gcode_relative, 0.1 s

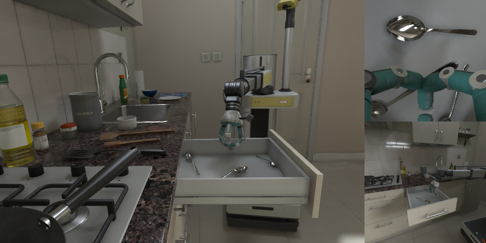R 818 -238 857, 44 -9 -89, 26 -94 22, 2, tips 0 -11 132, 6 3 130, -8 5 132. Camera 1710 -253 1198, -95 -19 -25, -18 98 -4

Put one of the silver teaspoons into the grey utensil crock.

G91 G1 X0.2 Y-0.1 Z9.1 A0.0 B0.0 C0.0 S0.0
